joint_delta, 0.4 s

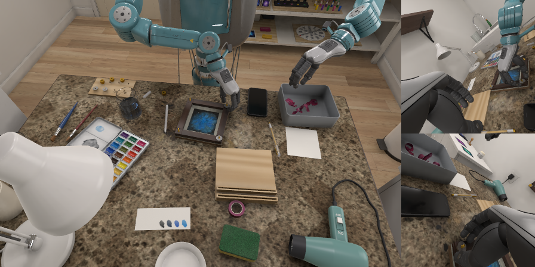R joints 72 5 -92 91 32 -63 56, 452 119 44, 1 0 -100, 77 64 1, 27, tips 15 25 125, 24 66 125, 6 67 126. L joints 28 85 -30 110 123 -35 -51, 472 325 186, 22 -26 -94, -61 71 -34, 36, tips 14 -21 124, 21 -72 126, 4 -72 125. Torso joints 268. Base. Camera 1071 98 672, -60 -8 -80, -12 99 0

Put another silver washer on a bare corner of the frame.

R507503506513507488500500t500501500i500502500m500500499 L500500500500500500500501t500500500m500500500 B500500500
